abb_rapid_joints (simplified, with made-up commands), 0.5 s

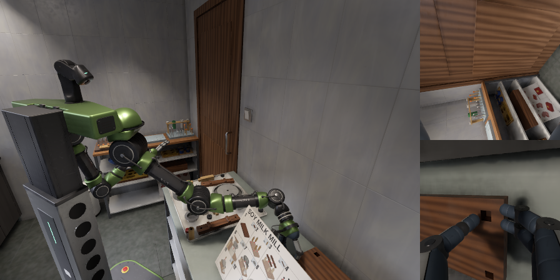R joints 62 42 56 -59 -77 -115, 260 -874 60, -34 -21 -92, 54 76 -37, 27, tips 0 -23 145, 12 21 147, -12 21 147. L joints -18 6 127 -2 -101 -2, 598 57 183, 90 -28 -33, -30 14 -94, 126, tips 0 103 127, 12 -102 129, -12 -102 129. Torso joints 548. Base. Camera -407 -867 805, 82 45 -36, 48 -88 -1
T_ROB_R: MoveAbsJ [62.1,41.7,55.5,-59.3,-76.5,-114.6], v10, fine, tool0;
T_ROB_R: g_MoveTo 27.2;
T_ROB_R: Set_thumb [0.0,-22.9,145.3];
T_ROB_R: Set_index [11.5,21.4,146.6];
T_ROB_R: Set_middle [-11.5,21.4,146.6];
T_ROB_L: MoveAbsJ [-17.8,5.6,126.8,-1.6,-101.4,-1.8], v10, fine, tool0;
T_ROB_L: g_MoveTo 126.1;
T_ROB_L: Set_thumb [0.0,102.8,126.9];
T_ROB_L: Set_index [11.5,-102.1,128.8];
T_ROB_L: Set_middle [-11.5,-102.1,128.8];
Set_torso [547.8];
Set_base [0.0,0.0,0.0];

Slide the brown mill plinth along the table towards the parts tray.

T_ROB_R: MoveAbsJ [61.7,42.1,50.7,-60.3,-74.7,-110.5], v50, fine, tool0;
T_ROB_R: g_MoveTo 27.7;
T_ROB_R: Set_thumb [0.0,-23.2,145.6];
T_ROB_R: Set_index [11.5,21.7,146.7];
T_ROB_R: Set_middle [-11.5,21.7,146.7];
T_ROB_L: MoveAbsJ [-17.8,5.5,126.8,-1.6,-101.3,-1.8], v10, fine, tool0;
T_ROB_L: Set_thumb [0.0,102.8,127.1];
T_ROB_L: Set_index [11.5,-102.4,128.6];
T_ROB_L: Set_middle [-11.5,-102.4,128.6];
Set_base [0.1,0.1,0.0];
